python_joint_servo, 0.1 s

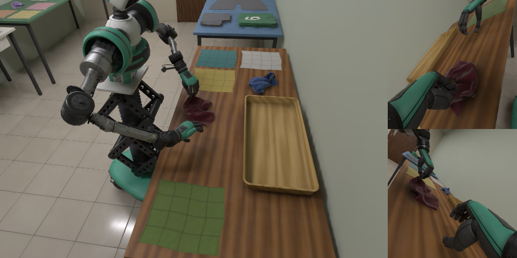R joints -18 80 -17 105 -10 35 61, 382 -264 851, 28 46 -85, 45 72 53, 49, tips 15 15 124, 21 79 126, 4 79 126, -13 80 122, -27 82 109. L joints 25 53 -63 137 16 -60 39, 317 48 852, 6 -4 -100, -78 63 -7, 0, tips 15 -57 117, 25 -59 126, 4 -52 124, -12 -50 121, -28 -52 110. Torso joints 294. Base. Camera 566 -1150 1680, -14 74 -66, 99 16 -3
right.servo_j([-0.308, 1.405, -0.290, 1.836, -0.170, 0.612, 1.058])
right.gripper.move(0.049)
right.move_thumb(0.015, 0.015, 0.124)
right.move_index(0.021, 0.079, 0.126)
right.move_middle(0.004, 0.079, 0.126)
right.move_ring(-0.013, 0.080, 0.122)
right.move_little(-0.027, 0.082, 0.109)
left.servo_j([0.439, 0.933, -1.095, 2.399, 0.287, -1.052, 0.681])
left.gripper.move(0.000)
left.move_thumb(0.015, -0.057, 0.117)
left.move_index(0.025, -0.059, 0.126)
left.move_middle(0.004, -0.052, 0.124)
left.move_ring(-0.012, -0.050, 0.121)
left.move_little(-0.028, -0.052, 0.110)
torso.move(0.294)
base.move(0.000, 0.000, 0.000)

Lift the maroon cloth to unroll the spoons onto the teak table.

right.move_thumb(0.015, 0.014, 0.124)
right.move_middle(0.004, 0.080, 0.126)
left.servo_j([0.467, 0.890, -1.067, 2.406, 0.300, -1.125, 0.712])
left.move_thumb(0.019, -0.074, 0.106)
left.move_index(0.019, -0.035, 0.116)
left.move_middle(0.005, -0.045, 0.120)
